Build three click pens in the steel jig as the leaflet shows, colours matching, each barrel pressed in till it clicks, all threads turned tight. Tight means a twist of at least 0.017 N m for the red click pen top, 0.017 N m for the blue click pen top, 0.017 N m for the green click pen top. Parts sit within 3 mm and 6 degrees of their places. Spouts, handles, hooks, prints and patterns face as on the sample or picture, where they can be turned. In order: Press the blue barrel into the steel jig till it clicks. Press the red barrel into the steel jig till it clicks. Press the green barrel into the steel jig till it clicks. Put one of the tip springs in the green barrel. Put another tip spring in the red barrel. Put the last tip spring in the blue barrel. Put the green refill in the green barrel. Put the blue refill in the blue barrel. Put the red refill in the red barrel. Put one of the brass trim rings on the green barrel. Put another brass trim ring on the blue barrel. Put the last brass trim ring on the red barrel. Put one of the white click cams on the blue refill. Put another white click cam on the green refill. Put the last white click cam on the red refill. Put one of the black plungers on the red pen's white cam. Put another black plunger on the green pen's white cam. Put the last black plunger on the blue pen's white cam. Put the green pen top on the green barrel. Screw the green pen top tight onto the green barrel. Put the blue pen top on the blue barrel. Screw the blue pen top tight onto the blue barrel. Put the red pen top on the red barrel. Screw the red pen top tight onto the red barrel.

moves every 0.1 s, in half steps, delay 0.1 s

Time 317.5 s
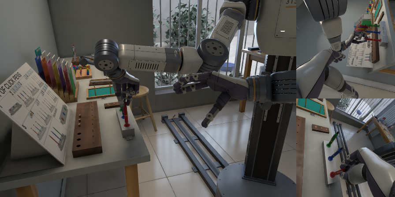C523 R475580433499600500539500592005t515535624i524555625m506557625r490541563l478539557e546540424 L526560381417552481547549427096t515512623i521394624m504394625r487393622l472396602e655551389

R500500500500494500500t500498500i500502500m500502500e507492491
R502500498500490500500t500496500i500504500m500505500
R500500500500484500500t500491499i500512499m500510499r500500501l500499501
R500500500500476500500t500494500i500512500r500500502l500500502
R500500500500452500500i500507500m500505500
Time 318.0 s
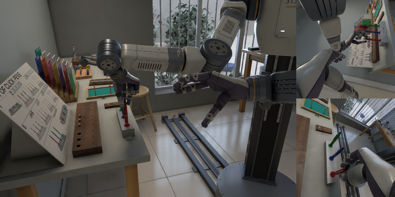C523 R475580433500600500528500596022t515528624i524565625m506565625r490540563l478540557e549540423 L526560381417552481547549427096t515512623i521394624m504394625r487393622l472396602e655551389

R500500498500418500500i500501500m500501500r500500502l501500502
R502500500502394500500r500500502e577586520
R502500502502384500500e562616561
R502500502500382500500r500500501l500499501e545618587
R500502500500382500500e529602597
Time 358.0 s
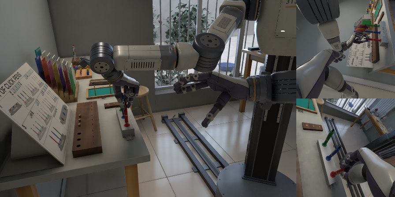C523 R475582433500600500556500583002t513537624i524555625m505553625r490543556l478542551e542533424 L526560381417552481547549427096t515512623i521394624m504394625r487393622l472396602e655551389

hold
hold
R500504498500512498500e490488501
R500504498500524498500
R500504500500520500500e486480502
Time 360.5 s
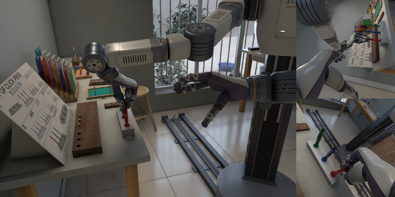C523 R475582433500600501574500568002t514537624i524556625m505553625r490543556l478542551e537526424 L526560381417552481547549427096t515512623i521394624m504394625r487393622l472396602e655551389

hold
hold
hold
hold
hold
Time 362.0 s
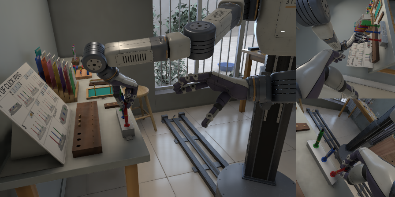C523 R475581433500600500574500568002t514537624i524556625m505553625r490543556l478542551e538525424 L526560381417552481547549427096t515512623i521394624m504394625r487393622l472396602e655551389

R500500498
hold
Ri498492497m501498500
hold
hold
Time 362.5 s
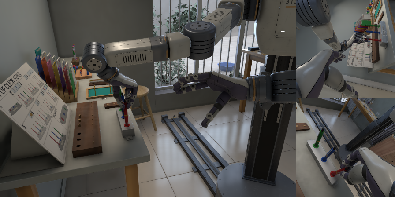C523 R475581433500600500573500568002t514537624i524556625m506554625r490543556l478542551e537525424 L526560381417552481547549427096t515512623i521394624m504394625r487393622l472396602e655551389

Rt505507498i498494498m500498499
Rt502502499i499498499m500499499
Rt500499500i500501500m500501500
Rt500497500i500503500m500503500
Rt500495500i500505500m500506500
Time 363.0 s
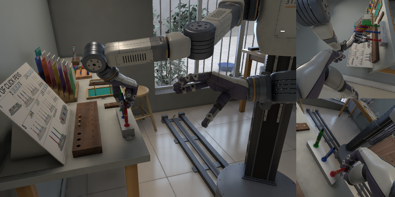C523 R475581432500600500574500568005t514535624i524557626m506554626r490543556l478542551e537525424 L526560381417552481547549427096t515512623i521394624m504394625r487393622l472396602e655551389

Rt501483500i500516499m500519499r500498503l500499501
Rt501485500i500518499m500521499r500499503l501498505
Rt501490500i500512500m500514500r500498506l500499504
Ri500504500m500504500r500500504l500499503
Rl500500502
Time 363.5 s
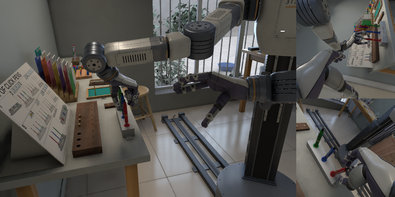C523 R475581432500600500574500568040t515520624i524575625m506576625r490541561l478540555e537525424 L526560381417552481547549427096t515512623i521394624m504394625r487393622l472396602e655551389

R500498500500498500500i500499500m500499500r500500502
R502480500500488500500r500500502l501500502e508488487
R502460500500474500500r500500502e525474475
R502458500500448500500r500500502l500500502e541468460
R502470500500426500500l500500502e563484456
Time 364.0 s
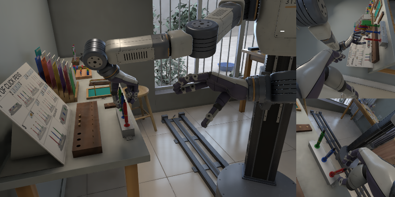C523 R475577433500600500565500576040t515520624i524574625m506574625r490541564l479540558e542521419 L526560381417552481547549427096t515512623i521394624m504394625r487393622l472396602e655551389

R500480500500412500500r500499501
R500484500502408500500r500499501e584538467
R500486502502408500500e583574485
R500486502502410500500e577596504
R502486504500410502500e565606522
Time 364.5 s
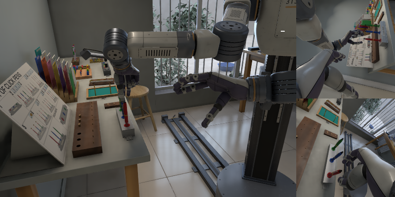C523 R475572433500600500495500600040t515520624i524574625m506574625r490540566l478540560e561532413 L526560380417552481547549427096t515512623i521394624m504394625r487393622l472396602e655551389

R505488505500408500500e553608536
R505488507500408500500e537608552
R505490507500410500500e519606568
R505492509500410500500e501604585
R508494513500410500500e483598601
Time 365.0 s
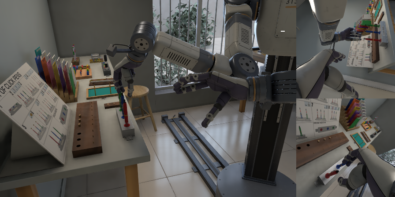C523 R476568434500600500426500567040t515520624i524574625m506574625r490540566l478540560e569559428 L526560380417552481547549427096t515512623i521394624m504394625r487393622l472396602e655551389

R510492517500410500500e471586607
R515488522500414500500e475560586
R529478539500446498500e488532550
R540470557498478498500
R540470557
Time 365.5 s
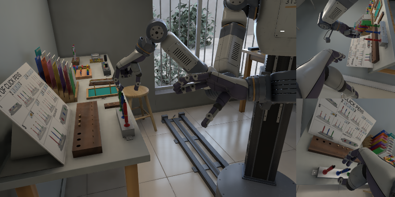C523 R481565441500600501400500510040t515520624i524574625m506574625r490540566l478540560e565572445 L526560381417552481547549427096t515512623i521394624m504394625r487393622l472396602e655551389

R532476546
R517488526
hold
R500500500
hold
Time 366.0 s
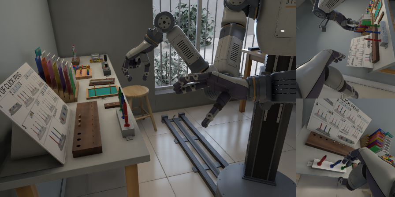C523 R487561448500600500400500509040t515520624i524574625m506574625r490540566l478540560e565573446 L526560381417552481547549427096t515512623i521394624m504394625r487393622l472396602e655551389

hold
hold
hold
hold
hold
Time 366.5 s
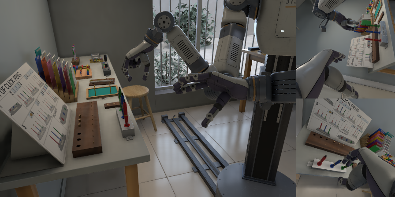C523 R487561448500600500400500509040t515520624i524574625m506574625r490540566l478540560e565573446 L526560381417552481547549427096t515512623i521394624m504394625r487393622l472396602e655551389

hold
hold
hold
hold
hold
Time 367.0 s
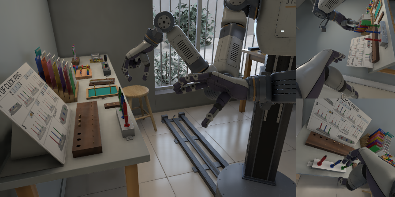C523 R487561448500600500400500510040t515520624i524574625m506574625r490540566l478540560e565573446 L526560381417552481547549427096t515512623i521394624m504394625r487393622l472396602e655551389

done
